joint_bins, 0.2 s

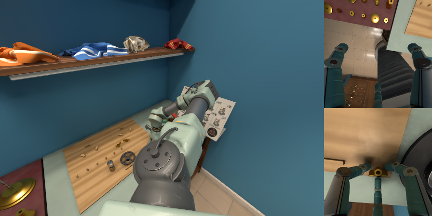R joints 74 118 -113 116 -117 62 -46, 114 -587 23, 0 0 -100, -88 -47 0, 40, tips 0 -28 147, 24 14 146, -24 14 146. L joints 111 9 -89 90 -108 116 -46, 452 -29 325, 0 0 -100, 0 -100 0, 142, tips 0 82 147, 71 -41 147, -71 -41 147. Torso joints 379. Base. Head -84 32. Camera 33 -93 635, 9 -84 -53, -99 -10 0

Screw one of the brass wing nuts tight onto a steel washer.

128 128 128 128 128 128 128 51 128 134 128 123 125 128 133 125 128 128 128 128 128 128 128 128 255 128 128 128 128 128 128 128 128 128 128 128 128 128 128 128
